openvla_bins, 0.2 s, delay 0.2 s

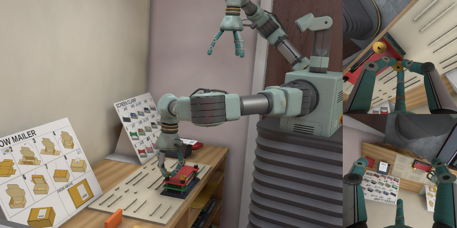R 240 -253 1618, -5 98 20, -53 14 -83, 142, tips 0 -82 147, 71 41 147, -71 41 147. L -15 208 1394, -5 98 20, -48 15 -86, 18, tips 0 13 145, 16 -8 146, -18 -8 146. Base. Camera 577, 6 -98 -20

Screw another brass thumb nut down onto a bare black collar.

128 128 128 128 128 128 255 128 128 128 128 128 128 128 128 128 128 128 129 122 212 144 5 128 128 128 128 128 128 128 128 128 128 128 128
